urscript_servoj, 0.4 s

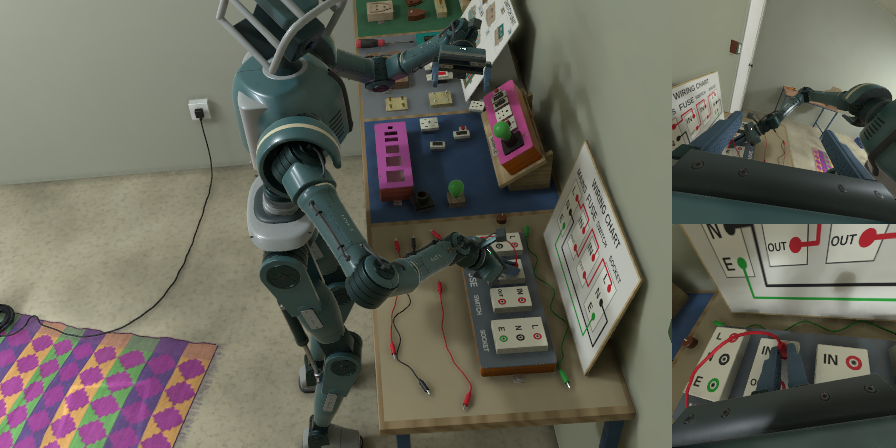R joints 53 61 -89 107 12 -32 68, 516 -236 894, 72 25 -65, 33 -94 0, 10. L joints 42 30 -21 102 -59 75 -41, 431 59 1230, -15 -99 -7, -98 14 14, 110. Torso joints 485. Base. Camera 200 -1568 2320, -5 73 -68, 100 -2 -9
servoj([0.9284, 1.0605, -1.5544, 1.8598, 0.2035, -0.5520, 1.1896]) # right
rq_move(232) # right
servoj([0.7354, 0.5312, -0.3728, 1.7820, -1.0270, 1.3060, -0.7207]) # left
rq_move(0) # left
set_torso([0.485])
set_base([0.000, 0.000, 0.0000])

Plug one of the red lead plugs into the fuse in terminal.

servoj([0.9126, 1.0436, -1.5438, 1.8828, 0.1816, -0.5913, 1.2046]) # right
rq_move(207) # right
servoj([0.7317, 0.5327, -0.3710, 1.7836, -1.0259, 1.3064, -0.7233]) # left
set_base([0.000, 0.000, 0.0002])
